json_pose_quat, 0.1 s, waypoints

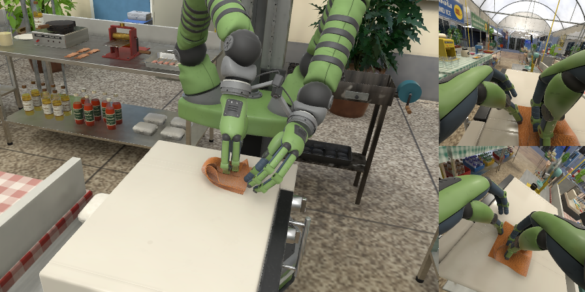R 704 86 290, -13 0 -99, 99 0 -13, 3, tips 15 33 146, 22 50 143, 6 52 143. L 761 140 295, 43 -55 -71, -90 -35 -27, 40, tips 15 -13 146, 23 -68 144, 6 -68 144. Camera 1397 217 722, -85 -20 -48, -26 97 5
{"right": {"position": [0.704, 0.086, 0.290], "rotation": [0.045, -0.704, -0.707, 0.048], "gripper": 0.003, "thumb": [0.015, 0.033, 0.146], "index": [0.022, 0.050, 0.143], "middle": [0.006, 0.052, 0.143]}, "left": {"position": [0.761, 0.140, 0.295], "rotation": [0.094, 0.736, -0.562, 0.367], "gripper": 0.040, "thumb": [0.015, -0.013, 0.146], "index": [0.023, -0.068, 0.144], "middle": [0.006, -0.068, 0.144]}}

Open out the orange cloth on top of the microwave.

{"right": {"position": [0.710, 0.078, 0.309], "rotation": [0.110, -0.697, -0.709, -0.012], "gripper": 0.000, "thumb": [0.016, 0.044, 0.145], "index": [0.021, 0.045, 0.141], "middle": [0.006, 0.047, 0.142]}, "left": {"position": [0.760, 0.140, 0.292], "rotation": [0.094, 0.736, -0.563, 0.364], "gripper": 0.042, "thumb": [0.012, -0.011, 0.145]}}
